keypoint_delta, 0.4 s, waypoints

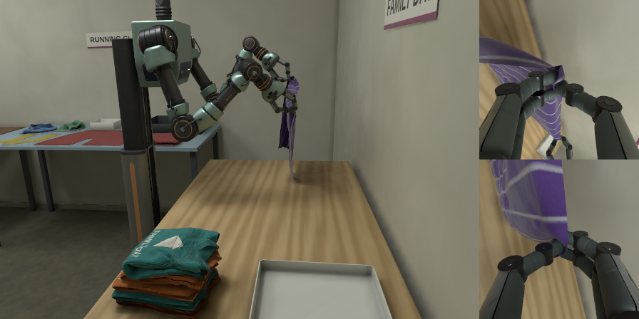R 193 224 1433, 66 68 32, 75 -58 -31, 0, tips 0 -3 142, 12 5 144, -12 5 145. L 221 122 1768, 71 64 -29, 57 -76 -31, 0, tips 0 3 141, 12 -7 144, -12 -7 144. Base. Camera 565, -1 28 96, 100 3 0

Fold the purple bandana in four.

R489442504517493479515490480t500517490i500486494m500486493 L490499508504498506504498505t500486492i500513494m500513493
